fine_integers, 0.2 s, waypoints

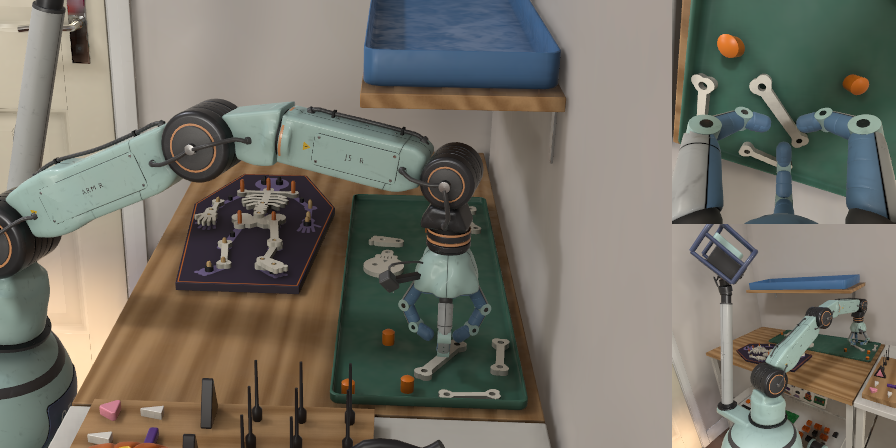R 645 -156 32, 0 0 -100, 5 100 0, 32, tips 0 -24 133, 21 12 133, -21 12 133. Base. Camera 559 -1441 745, -5 92 -38, 100 5 1
64495,-15626,3187,-743,-31393,-20,3223,0,-2441,13287,2068,1195,13260,-2089,1190,13277,0,0,0

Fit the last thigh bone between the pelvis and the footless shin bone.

64723,-16183,2423,-641,-31417,-98,3130,0,-2442,13296,2082,1192,13271,-2076,1189,13284,0,0,0
